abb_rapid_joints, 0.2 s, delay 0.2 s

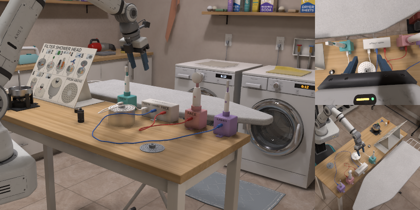R joints -14 28 84 0 47 1, 699 163 225, 35 9 -93, 22 -97 -1, 59. Torso joints 489. Base. Camera -149 -1018 434, 61 76 -25, 78 -62 2
MoveAbsJ [-14.3,27.9,83.9,0.0,46.7,1.4], vmax, fine, tool0;
g_MoveTo 58.6;
Set_torso [489.4];
Set_base [0.0,0.0,0.0];

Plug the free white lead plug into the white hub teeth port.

Stop;
